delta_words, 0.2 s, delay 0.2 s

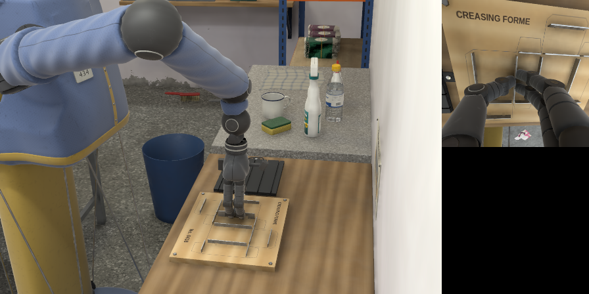R 11 897 1431, -2 100 -8, -21 -8 -97, 0, tips 0 -10 175, 15 8 177, -15 8 177. Base. Camera 936, -2 44 90, 100 4 0

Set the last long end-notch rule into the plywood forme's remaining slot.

R up 6 open 3t500496500i500504500m500504500 B500500500
